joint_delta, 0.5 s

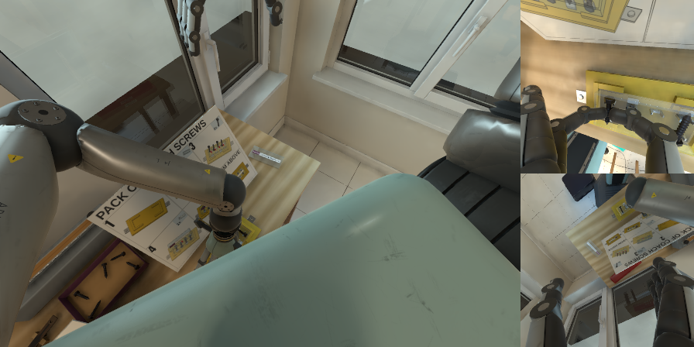R joints 157 23 -126 101 -78 57 65, 459 -154 533, 1 0 -100, 0 100 0, 126, tips 0 -75 145, 23 74 147, 0 74 147, -23 74 147. L joints 87 -9 -127 111 -65 0 -33, 248 32 23, -16 26 -95, 47 -83 -30, 1, tips 0 11 129, 23 -95 135, 0 -8 131, -23 -94 137. Torso joints 850. Camera 114 -30 708, 44 -21 -87, -44 -90 0

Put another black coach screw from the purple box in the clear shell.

L501499500501499500498504t500502500i500499499m500498500r500499500
